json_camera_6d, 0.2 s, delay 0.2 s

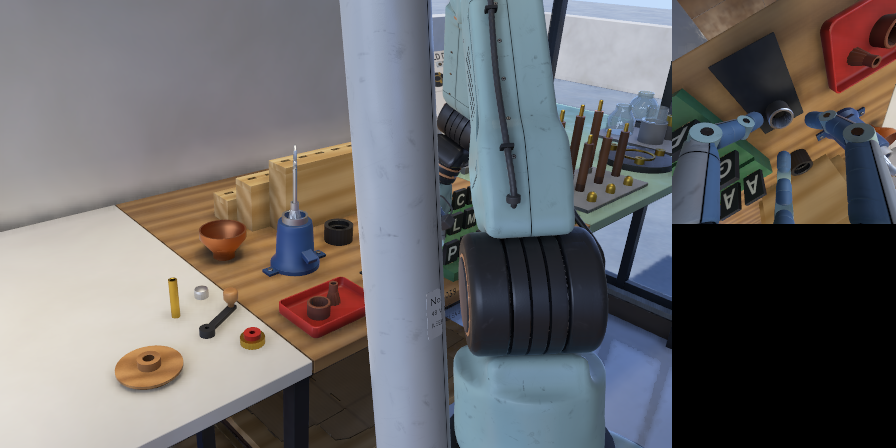R 109 35 1093, -40 78 48, -88 -48 6, 55, tips 0 -35 147, 31 17 147, -31 18 146. Base. Camera 552, 3 -91 -42
{"arm": {"position": [0.109, 0.035, 1.093], "rotation": [-0.271, 0.395, -0.878, -0.876, -0.478, 0.055], "gripper": 0.055, "thumb": [0.000, -0.035, 0.147], "index": [0.031, 0.017, 0.147], "middle": [-0.031, 0.018, 0.146]}, "base": [0.000, 0.000, 0.000]}

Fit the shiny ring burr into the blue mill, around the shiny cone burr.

{"arm": {"position": [0.109, 0.042, 1.095], "rotation": [-0.280, 0.393, -0.876, -0.875, -0.481, 0.064], "gripper": 0.055, "thumb": [0.000, -0.036, 0.147], "index": [0.031, 0.017, 0.147], "middle": [-0.031, 0.018, 0.146]}, "base": [0.000, 0.000, 0.000]}
